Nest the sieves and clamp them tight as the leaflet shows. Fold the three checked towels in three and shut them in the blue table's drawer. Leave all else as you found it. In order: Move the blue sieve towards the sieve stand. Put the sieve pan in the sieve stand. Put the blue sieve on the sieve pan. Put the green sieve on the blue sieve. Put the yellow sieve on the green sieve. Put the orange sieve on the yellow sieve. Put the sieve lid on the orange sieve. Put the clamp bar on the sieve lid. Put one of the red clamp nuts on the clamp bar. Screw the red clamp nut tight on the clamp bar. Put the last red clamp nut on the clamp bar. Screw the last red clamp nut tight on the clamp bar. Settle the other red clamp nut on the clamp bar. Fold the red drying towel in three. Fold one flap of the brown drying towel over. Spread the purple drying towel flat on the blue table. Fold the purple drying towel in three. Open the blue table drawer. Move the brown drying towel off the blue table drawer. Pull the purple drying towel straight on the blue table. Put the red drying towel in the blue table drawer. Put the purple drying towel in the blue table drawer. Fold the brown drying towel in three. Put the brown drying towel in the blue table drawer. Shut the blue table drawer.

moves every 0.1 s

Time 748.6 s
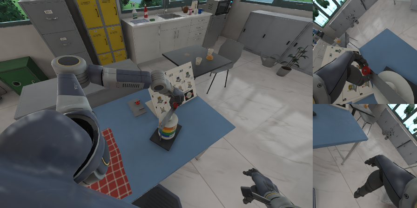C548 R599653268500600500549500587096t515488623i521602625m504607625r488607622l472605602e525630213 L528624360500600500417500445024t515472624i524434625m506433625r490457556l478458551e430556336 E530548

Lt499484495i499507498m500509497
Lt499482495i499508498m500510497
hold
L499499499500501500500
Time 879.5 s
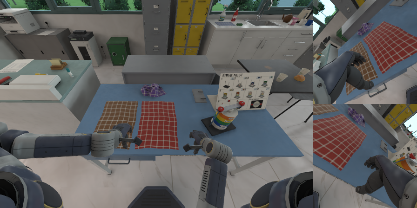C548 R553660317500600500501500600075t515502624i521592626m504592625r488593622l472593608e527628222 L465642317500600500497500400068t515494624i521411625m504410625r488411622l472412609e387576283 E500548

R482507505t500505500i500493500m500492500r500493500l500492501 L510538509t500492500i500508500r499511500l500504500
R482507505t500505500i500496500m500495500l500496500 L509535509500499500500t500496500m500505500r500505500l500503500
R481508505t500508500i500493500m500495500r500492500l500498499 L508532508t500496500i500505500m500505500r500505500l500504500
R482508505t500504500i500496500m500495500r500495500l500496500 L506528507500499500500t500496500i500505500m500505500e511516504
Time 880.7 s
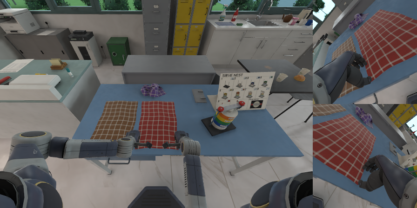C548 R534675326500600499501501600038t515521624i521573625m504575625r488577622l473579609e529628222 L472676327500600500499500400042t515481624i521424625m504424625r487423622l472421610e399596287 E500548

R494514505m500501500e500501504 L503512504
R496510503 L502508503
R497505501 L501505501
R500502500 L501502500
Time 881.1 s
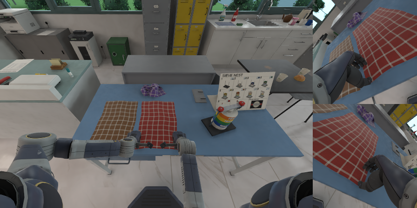C548 R531680327500600499501501600043t515518624i521576625m504576625r488577622l473579609e529629224 L472680328500600500499500400044t515482624i521424625m504423625r487423622l472421610e401598287 E500548

hold
hold
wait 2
R500500499 L501500499
R500501499 L501501499
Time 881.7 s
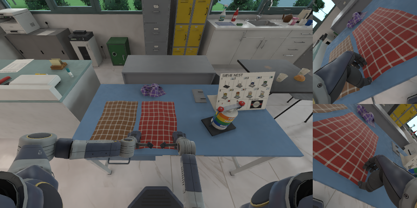C548 R531680328500600500501500600043t515518624i521576625m504576625r488577622l473579609e529629224 L473680328500600500499500400044t515482624i521424625m504423625r487423622l472421610e401598287 E500548

R500503499 L500502499
R500504499 L500503499
R500503499 L500504499
R501503499 L501504499
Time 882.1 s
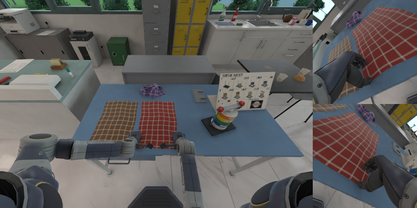C548 R531682328500600500501500600043t515518624i521576625m504576625r488577622l473579609e529629224 L472682328500600500499500400044t515482624i521424625m504423625r487423622l472421610e401599287 E500548

R501503499 L501503499e502500503
hold
R500501499 L500501499
hold
Rm499501501 Lm500500501
Li501500500
hold
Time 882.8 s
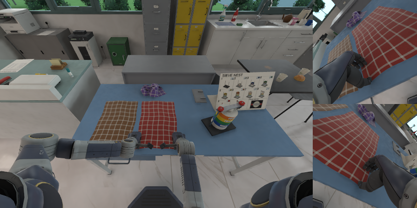C548 R531682328500600500501500600043t515518624i521576625m504576625r488577622l473579609e529629224 L472682329500600500499500400044t515483624i521424625m504424625r487423622l472421610e401599288 E500548

Rr500496500l500496500 Lr500503500l500502500
Rt500508499i500496500m500498500r500493500l500494500 Lt500491499i500504500m500502500r500506500l500506500
Rt501516497i500492499m500496499 Lt501483497i499508499m500504499
Rt501521496i500489498m500494499l500497500 Lt502478495i499511498m500506499r500504500l500505500
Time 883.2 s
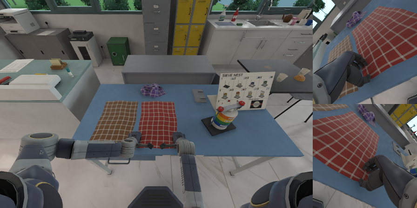C548 R531682328500600500501500600028t516529623i521571625m504573624r488571622l473574609e529629224 L472682329500600500499500400027t516471622i521430625m504427624r487429622l472426610e401599288 E500548

R501501499t501517496i500489498m500493499r500497500l500496500 Lt501483496i499511498m500507499r500504500l500504500
Rt499490502i500503501m500500501r500501500l500501500 Lt499511503i500497501m500500501r500499500l500499500
Rt499487504i500504502m500499502r500499500l500499500 Lt498514505i501496502m500501502r500500499l500500499
Lt499512503
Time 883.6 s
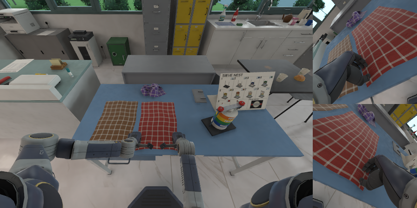C548 R531682328500600500501500600027t515527624i521568625m504569625r488570622l472572609e529629224 L473682329500600500499500400026t515473624i521432625m504431625r487430621l472428609e401599288 E500548

Rt500496501i500502501r500499500l500499500 Lt500504501i501497501r500501500l500501500
Rt500503500i500498500m500499500r500494500l500494500 Lt500497500i500501500m500501500r500506500l500506500
Rt501512497i500493498m500497499r500493500l500493500 Lt501490498i500504499m500502499
Rt501519495i500490497m500495498 Lt501485496i499507498m500503499r500505500l500505500
Rt501513496i500493498m500496499 Lm500503499
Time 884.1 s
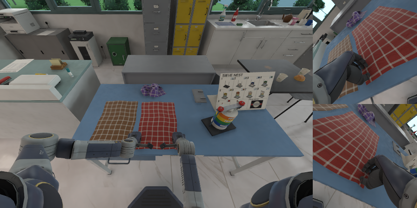C548 R531682328500600500501500600012t516537622i521562624m504566624r488563622l472565609e529629224 L472682328500600500499500400015t516465623i521436624m504433624r487436621l472434609e401599288 E500548

Rt501513495i499493498m500496499l500498500 Lt501487496i500507498m500504499l500502500
Rt501508497i500495499m500496500r500498500l500498500 Lt501487495i500507498m500504499r500501500
Rt499485505i500506503m500501502r500502500l500502500 Lt499513504i500496502m500500501r500499500l501498500
Li500494503m499499502
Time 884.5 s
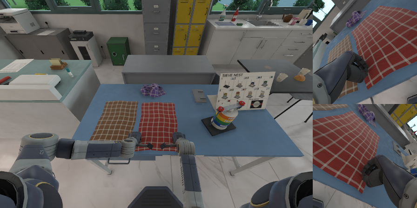C548 R531683328500600500501500600001t516543620i521558624m504561624r488562622l472564609e529629224 L472683328500600500499500400001t516455620i521441623m505437624r487437621l472435609e401599288 E500548

Rt499490504i500505501r500497500l500497500 Lt499512504i500494502m499497502r500502500l500502500
Rt500503500i500500499m500500501 Lt500497499i500499500m500499500r500504500l500504500
Rt500501500i500499500r500495500l500495500 Lt501487497i500504499m500501500
Rt500504499i500497500m500499500 Lt502482495i500507498m500503499
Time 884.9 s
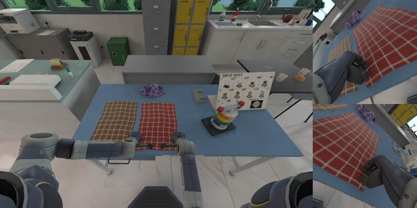C548 R531682328500600500501500600012t516535623i521561624m504562625r488559622l472561609e529629224 L472682328500600500499500400009t516462622i521439624m504437624r487440621l473437609e401599288 E500548

Rt500508497i500495499m500498499 Lt502485495i500507498m500503499
Ri500495499 Lt501493497m500503499r500501500l500502500
Rt501513495i500493498m500497499r500499500 Lt499512504i500495501m500497501
Rt502518492i500490496m500495498 Lt499506503i500499501m500498501r500501500
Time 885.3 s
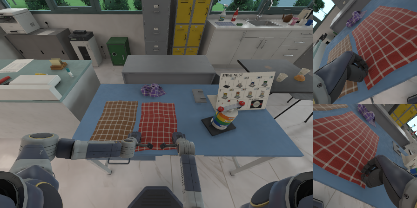C548 R531682328500600500501500600002t516542621i521557624m504560624r488558622l472560609e529629224 L472683328500600500499500400000t516454621i521442624m504439624r487441621l473439609e401599288 E500548

Rl501499500 Lt500496498i500503499m500501500
Rt502514494r500499500 Lt502484493i500508497m500504499r500501500
Rt502511496i499490497m500498500l500498500 Lt499507502i500497501m500500501r501500500
Rt502509497i499491497 Lt500505502i500498501m500498501r500501500
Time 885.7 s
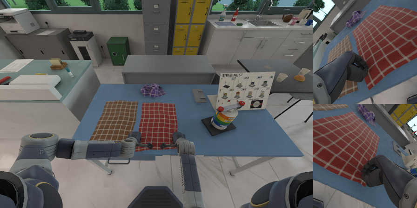C548 R531682328500600500501500600000t515545620i522558624m504558623r488556622l473558609e529629224 L472683328500600500499500400000t516454620i521442623m504441624r488442621l473440609e401599288 E500548

Rt503518491i498485494m501495498r500498500 Lt499510504i500497502m500500502l500501500
Rt503518491i498485494m501494498l500498500 Li500501501m500502501
Rt503517492i499486495 Lm500503501
Rt503516493m500496499 Lt501494499m500501500r500503500l500503500
Rt503515493r500499500 Lt502484495i500506498m500503499
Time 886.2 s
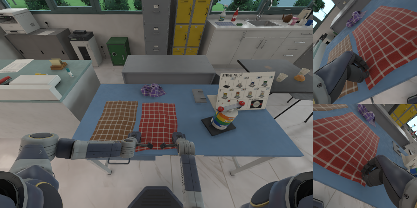C548 R531682328500600500501500600000t515545621i522558625m505557624r488555622l472556609e529629224 L472682329500600500499500400004t515461624i521443625m504442625r487443621l472441609e401599288 E500548

Rt502514494i499487495 Lt502480492i500509497m500504498r500503500l500503500
Rt504523488i498482493m500493497l500499500 Lt503476488i499513495m500507497r500502500
Rt504526486i498480492m500492497 Lt504473484i499517492m500507496
Rt505526485r500499500 Lt500506504i500503501m500502502r500505500l500505500
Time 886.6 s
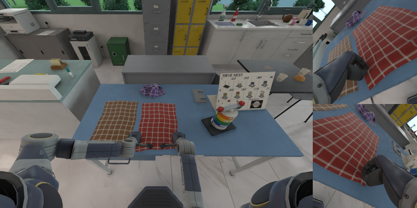C548 R531682328500600500501500600000t515546621i522558625m504557624r488554622l472555609e529629224 L472682329500600500499500400000t515449620i522444625m504446623r487446621l472444609e401599288 E500548

Rt505526485i498479491m501491496l500499500 Lt500507505
Rt505526485r500498500 Lt500506504i497503501m500502502r500505500l500505500
Lt501500501i499506499m500505500r500503500l501503500
Rm500490496l500499500 Li499507499m500506500r500502500
